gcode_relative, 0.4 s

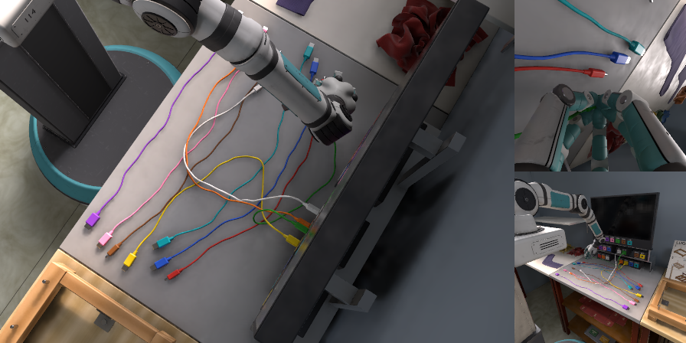R 656 264 59, -18 60 -78, 38 78 50, 4, tips 0 -17 145, 7 -7 144, 6 4 143, -4 4 143, -15 0 147. Base. Camera 748 -244 1274, -11 19 -98, 85 53 1

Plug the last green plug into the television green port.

G91 G1 X-8.8 Y-34.4 Z49.8 A2.6 B0.7 C-14.1 S0.0
M100 (thumb) 0.0 1.2 -0.1
M100 (ring) 0.4 -0.9 -0.4
M100 (little) 0.5 0.0 -1.0
